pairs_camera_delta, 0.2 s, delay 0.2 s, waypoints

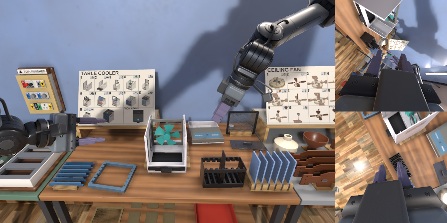R 166 14 620, -35 77 54, 35 -43 83, 30. L -199 54 548, 70 2 71, 4 -100 -1, 44. Base. Camera 608, -3 -90 -44

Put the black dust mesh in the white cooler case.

R: position x=+50 y=-19 z=+58 rotation rx=+0.1 ry=+0.2 rz=+0.0 | L: position x=+0 y=+1 z=+1 rotation rx=-0.1 ry=-0.4 rz=-0.1 | base forward=+0 left=+0 turn_left=+0.0
